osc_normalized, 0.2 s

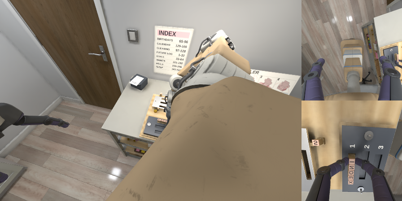R 130 -433 63, 0 2 -100, -27 96 2, 9, tips 0 -13 146, 0 13 147. L 347 -2 409, 0 0 -100, 0 -100 0, 126, tips 0 75 146, 0 -74 147. Base. Head -60 50. Camera 53 -70 697, 32 -56 -77, -87 -50 0

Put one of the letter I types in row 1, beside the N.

[0.000, 0.000, 0.000, 0.000, 0.000, 0.000, 0.80, 0.000, -0.040, 0.010, 0.000, 0.056, 0.013, 0.000, 0.000, 0.000, 0.000, 0.000, 0.000, -1.00, 0.000, 0.000, 0.000, 0.000, 0.000, 0.000, 0.000, 0.000, 0.000, 0.000, 0.000]
